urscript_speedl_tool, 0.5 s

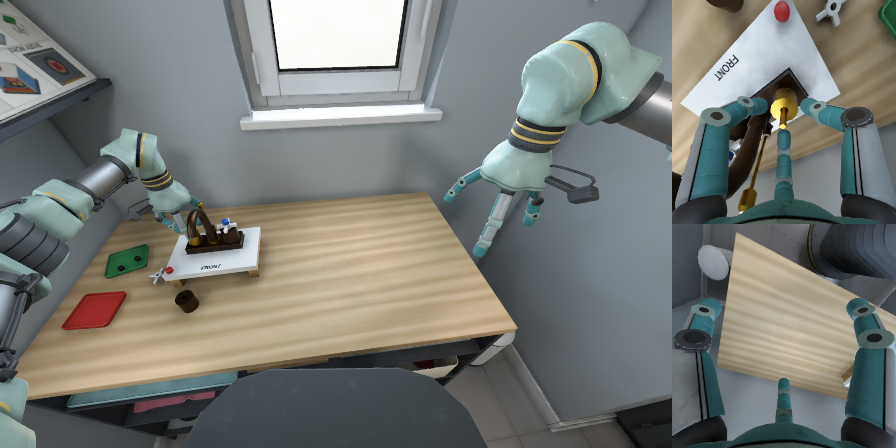R 277 307 333, 0 100 0, -100 0 -1, 142, tips 0 -82 147, 71 41 147, -71 41 147. L -416 485 492, 4 100 0, -100 4 -3, 43, tips 0 30 146, 25 -15 146, -26 -15 147. Base. Camera 628, 0 69 72, 100 0 0

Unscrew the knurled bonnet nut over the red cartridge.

speedl(in_tool([0.000, 0.000, 0.000, 0.00, 0.00, 0.00]), a=5) # right
rq_move(0) # right
set_thumb([0.000, 0.000, 0.000]) # right
set_index([0.000, 0.000, 0.000]) # right
set_middle([0.000, 0.000, 0.000]) # right
speedl(in_tool([0.001, 0.001, 0.043, 0.00, 0.00, 0.03]), a=5) # left
rq_move(181) # left
set_thumb([0.000, -0.003, 0.002]) # left
set_index([-0.002, 0.002, 0.002]) # left
set_middle([0.002, 0.002, 0.000]) # left
set_base([0.000, 0.000, 0.000])
